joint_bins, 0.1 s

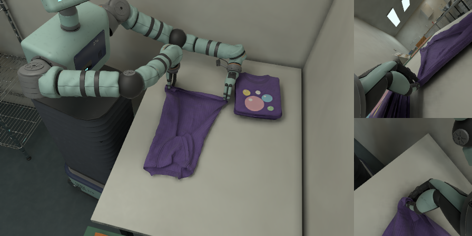R joints 103 0 -88 73 -107 75 154, 351 186 24, 6 -44 -90, -13 89 -44, 0, tips 13 34 103, 18 46 105, 3 47 104. L joints 51 36 -9 51 130 -97 -52, 605 239 24, 11 -44 -89, -21 86 -46, 0, tips 14 -36 102, 18 -49 105, 4 -48 105. Torso joints 223. Base. Camera 804 -663 1018, -27 55 -79, 90 44 0

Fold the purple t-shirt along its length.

128 128 128 128 128 128 128 0 128 128 128 128 128 128 128 128 128 128 128 128 128 128 128 128 0 128 128 128 128 128 128 128 128 128 128 128 128 128
